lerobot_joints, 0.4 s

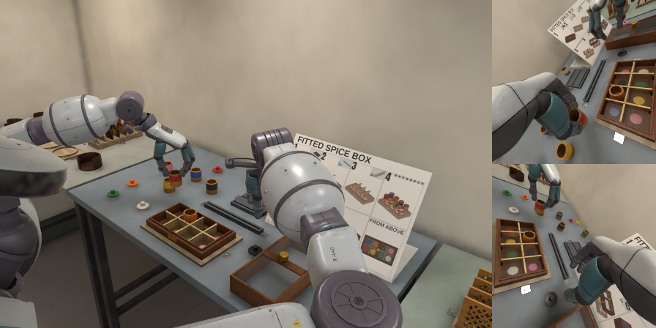R joints 129 21 -80 96 85 -64 13, 744 174 944, 0 1 -100, 45 89 1, 52, tips 21 22 154, 34 94 155, 9 94 155. L joints -10 87 61 114 94 -66 -3, 635 506 933, 2 1 -100, -92 40 -1, 34, tips 21 -30 153, 30 -83 155, 5 -85 154. Torso joints 254. Base. Camera 238 -608 1511, 47 77 -43, 86 -51 1
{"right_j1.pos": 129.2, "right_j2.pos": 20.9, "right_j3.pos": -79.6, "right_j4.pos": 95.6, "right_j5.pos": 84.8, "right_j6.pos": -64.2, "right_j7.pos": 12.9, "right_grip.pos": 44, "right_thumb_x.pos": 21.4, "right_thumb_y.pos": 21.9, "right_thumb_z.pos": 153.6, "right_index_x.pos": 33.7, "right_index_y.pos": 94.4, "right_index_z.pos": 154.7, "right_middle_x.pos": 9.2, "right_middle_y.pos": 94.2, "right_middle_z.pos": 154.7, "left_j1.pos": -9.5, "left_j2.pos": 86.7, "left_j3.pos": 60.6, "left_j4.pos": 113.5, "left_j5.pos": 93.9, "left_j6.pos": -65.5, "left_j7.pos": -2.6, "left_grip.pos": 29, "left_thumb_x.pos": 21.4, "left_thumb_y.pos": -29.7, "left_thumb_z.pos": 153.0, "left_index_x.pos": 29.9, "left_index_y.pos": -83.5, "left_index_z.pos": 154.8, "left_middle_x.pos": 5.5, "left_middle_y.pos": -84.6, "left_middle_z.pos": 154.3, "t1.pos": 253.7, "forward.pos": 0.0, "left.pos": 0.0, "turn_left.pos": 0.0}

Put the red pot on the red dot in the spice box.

{"right_j1.pos": 129.3, "right_j2.pos": 20.9, "right_j3.pos": -79.6, "right_j4.pos": 95.6, "right_j5.pos": 84.8, "right_j6.pos": -64.3, "right_j7.pos": 13.0, "right_grip.pos": 44, "right_thumb_x.pos": 21.5, "right_thumb_y.pos": 22.0, "right_thumb_z.pos": 153.6, "right_index_x.pos": 33.7, "right_index_y.pos": 94.2, "right_index_z.pos": 154.7, "right_middle_x.pos": 9.2, "right_middle_y.pos": 93.9, "right_middle_z.pos": 154.7, "left_j1.pos": -16.0, "left_j2.pos": 82.9, "left_j3.pos": 68.9, "left_j4.pos": 127.2, "left_j5.pos": 91.8, "left_j6.pos": -67.2, "left_j7.pos": 5.3, "left_grip.pos": 16, "left_thumb_x.pos": 22.3, "left_thumb_y.pos": -38.7, "left_thumb_z.pos": 151.9, "left_index_x.pos": 29.7, "left_index_y.pos": -77.2, "left_index_z.pos": 153.5, "left_middle_x.pos": 5.7, "left_middle_y.pos": -81.4, "left_middle_z.pos": 153.5, "t1.pos": 252.3, "forward.pos": -0.2, "left.pos": 0.0, "turn_left.pos": 0.0}
